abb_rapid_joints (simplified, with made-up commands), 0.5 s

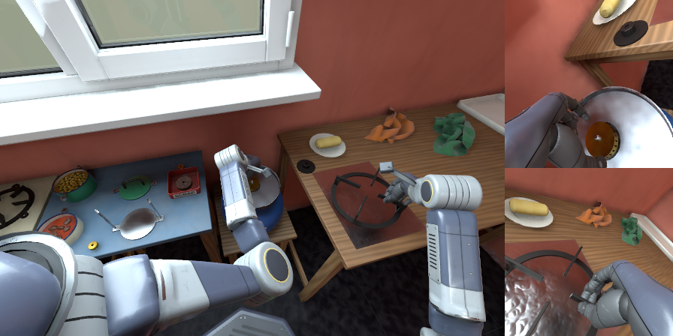R joints 49 32 -46 103 13 -87 30, 530 -302 112, 6 10 -99, 92 -40 2, 0, tips 18 40 124, 21 54 122, 8 55 119, -12 60 122, -23 45 102. L joints -48 51 80 76 -25 -61 -44, 596 126 8, 0 1 -100, -98 22 0, 41, tips 15 -8 124, 15 -83 125, 6 -45 63, -10 -42 56, -22 -42 51. Torso joints 518. Base. Head 13 49. Camera 111 16 637, 64 15 -75, 22 -98 0
T_ROB_R: MoveAbsJ [49.1,31.9,-46.0,102.8,12.9,-86.8,29.6], v10, fine, tool0;
T_ROB_R: g_MoveTo 0.0;
T_ROB_R: Set_thumb [17.6,40.1,123.9];
T_ROB_R: Set_index [21.3,53.8,121.7];
T_ROB_R: Set_middle [8.4,54.7,119.2];
T_ROB_R: Set_ring [-12.4,59.9,121.7];
T_ROB_R: Set_little [-22.7,45.1,102.0];
T_ROB_L: MoveAbsJ [-48.1,51.0,79.7,76.4,-25.2,-60.5,-44.2], v10, fine, tool0;
T_ROB_L: g_MoveTo 40.5;
T_ROB_L: Set_thumb [14.7,-8.3,124.4];
T_ROB_L: Set_index [14.9,-82.7,125.3];
T_ROB_L: Set_middle [6.1,-44.9,63.0];
T_ROB_L: Set_ring [-10.5,-42.3,56.0];
T_ROB_L: Set_little [-21.9,-41.7,50.9];
Set_torso [518.2];
Set_base [0.0,0.0,0.0];
Set_head [12.6,48.6];

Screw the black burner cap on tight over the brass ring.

T_ROB_R: MoveAbsJ [49.2,31.9,-45.9,102.9,13.1,-86.7,29.6], v10, fine, tool0;
T_ROB_R: Set_thumb [22.3,72.5,106.8];
T_ROB_R: Set_index [19.9,37.8,113.2];
T_ROB_R: Set_middle [4.7,42.1,111.4];
T_ROB_R: Set_little [-23.2,46.6,103.0];
T_ROB_L: MoveAbsJ [-48.7,58.8,73.3,73.8,-34.0,-64.2,-36.7], v200, fine, tool0;
T_ROB_L: g_MoveTo 44.8;
T_ROB_L: Set_thumb [14.8,-6.3,124.4];
T_ROB_L: Set_index [15.0,-87.1,125.2];
T_ROB_L: Set_middle [6.1,-44.0,73.5];
T_ROB_L: Set_ring [-10.4,-40.6,65.4];
T_ROB_L: Set_little [-21.1,-39.0,58.5];
